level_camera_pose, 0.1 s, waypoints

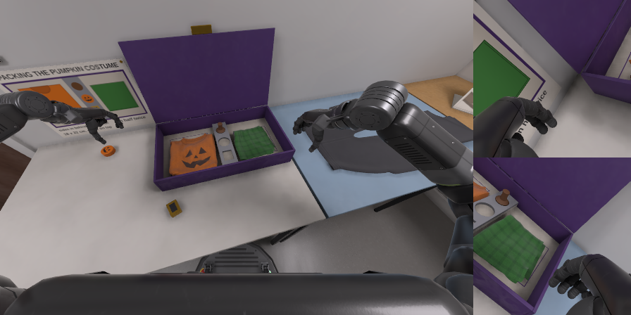R 223 385 352, 0 100 0, -34 0 94, 68, tips 15 6 124, 21 88 125, 4 88 126, -13 89 122, -28 91 109. L -488 442 437, 0 100 1, -27 1 -96, 71, tips 15 -4 125, 24 -90 125, 6 -90 125, -10 -41 66, -21 -39 59. Base. Head 0 52. Camera 1376, 0 81 59, 100 0 0
R556596338500600500466500594068t500500500i500500500m500500500r500500500l500500500 L378610359500600501473501404071t500500500i500500500m500500500r500500500l500500500 B500500500 E500500

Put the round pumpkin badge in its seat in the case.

Rt500501500r500499500l500499500 L361618359501600501475501403071r500500499 E501500
